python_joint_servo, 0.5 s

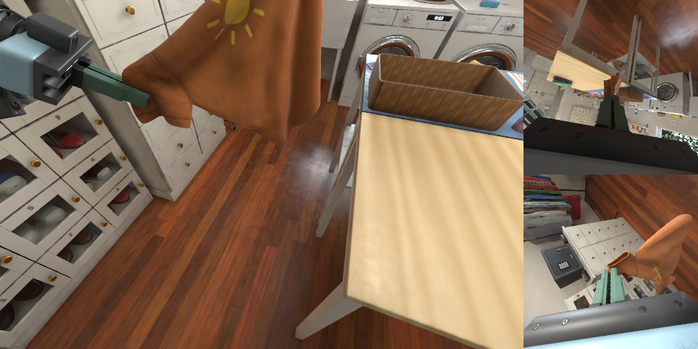R joints 159 14 -60 62 81 -91 113, 605 -54 1306, 69 38 -62, -54 -31 -78, 3. L joints 136 64 -82 106 -49 60 -37, 524 188 1016, 18 -80 -57, 98 22 -1, 3. Torso joints 273. Base. Camera 233 2 1171, 67 1 -75, 2 -100 0
right.servo_j([2.778, 0.247, -1.043, 1.080, 1.421, -1.589, 1.977])
right.gripper.move(0.003)
left.servo_j([2.380, 1.112, -1.425, 1.854, -0.852, 1.049, -0.644])
left.gripper.move(0.003)
torso.move(0.273)
base.move(0.000, 0.000, 0.000)

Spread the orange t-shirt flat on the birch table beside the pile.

right.servo_j([2.778, 0.248, -1.042, 1.081, 1.421, -1.589, 1.976])
right.gripper.move(0.000)
left.servo_j([2.380, 1.112, -1.425, 1.855, -0.853, 1.048, -0.642])
left.gripper.move(0.002)
base.move(0.000, -0.001, 0.000)
